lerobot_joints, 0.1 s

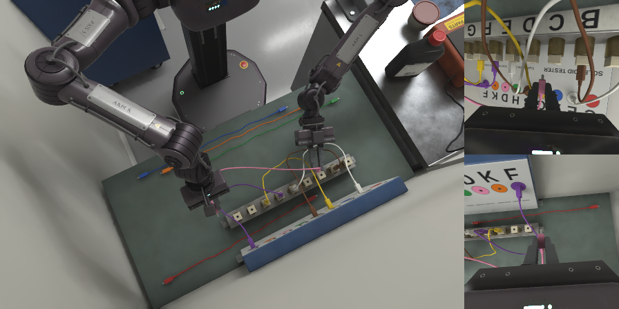R joints 120 49 -122 96 -61 0 -44, 612 -275 229, 42 0 -91, 0 -100 0, 12. L joints 80 39 -121 100 25 -42 86, 636 60 137, 90 -31 -31, 32 95 0, 12. Torso joints 736. Base. Camera 685 -252 1143, -19 9 -98, 44 90 0
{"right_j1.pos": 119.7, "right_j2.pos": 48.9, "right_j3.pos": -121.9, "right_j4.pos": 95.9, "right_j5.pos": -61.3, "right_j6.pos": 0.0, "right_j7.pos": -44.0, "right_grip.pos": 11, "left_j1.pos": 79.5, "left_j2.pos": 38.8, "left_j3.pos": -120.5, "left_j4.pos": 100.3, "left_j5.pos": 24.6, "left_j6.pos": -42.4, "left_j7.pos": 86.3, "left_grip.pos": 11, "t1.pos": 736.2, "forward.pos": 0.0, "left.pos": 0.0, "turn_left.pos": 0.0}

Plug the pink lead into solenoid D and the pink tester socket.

{"right_j1.pos": 119.8, "right_j2.pos": 48.9, "right_j3.pos": -121.9, "right_j4.pos": 95.9, "right_j5.pos": -61.3, "right_j6.pos": 0.1, "right_j7.pos": -44.0, "right_grip.pos": 0, "left_j1.pos": 77.7, "left_j2.pos": 35.9, "left_j3.pos": -119.6, "left_j4.pos": 95.9, "left_j5.pos": 24.0, "left_j6.pos": -41.3, "left_j7.pos": 87.4, "left_grip.pos": 0, "t1.pos": 736.3, "forward.pos": 0.2, "left.pos": -0.1, "turn_left.pos": 0.0}
